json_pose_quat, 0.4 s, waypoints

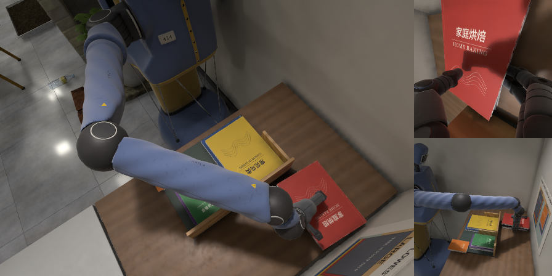R 962 1 57, -2 52 -85, 4 -85 -52, 86, tips 0 -55 177, 15 54 178, -15 53 178. Base. Camera 962 -297 992, -41 16 -90, 55 83 -10
{"arm": {"position": [0.962, 0.001, 0.057], "rotation": [0.272, -0.962, -0.022, 0.005], "gripper": 0.086, "thumb": [0.000, -0.055, 0.177], "index": [0.015, 0.054, 0.178], "middle": [-0.015, 0.053, 0.178]}, "base": [0.000, 0.000, 0.000]}

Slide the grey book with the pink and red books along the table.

{"arm": {"position": [0.961, 0.066, 0.056], "rotation": [0.277, -0.961, -0.016, 0.000], "gripper": 0.083, "index": [0.015, 0.049, 0.179], "middle": [-0.015, 0.051, 0.178]}}
